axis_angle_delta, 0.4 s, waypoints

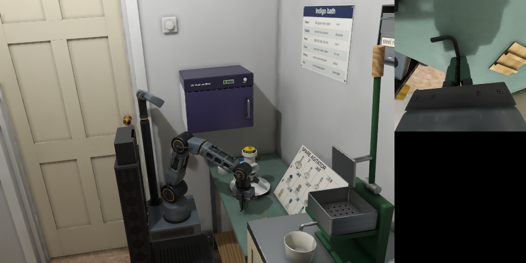R 381 -269 43, 3 2 -100, 72 -69 0, 6. Base. Camera 8 -1577 963, 12 93 -36, 99 -15 -6

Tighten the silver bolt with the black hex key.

position: 4.0 3.7 6.6; rotation: 0.43 -0.65 0.63 24.8; gripper: 0.0
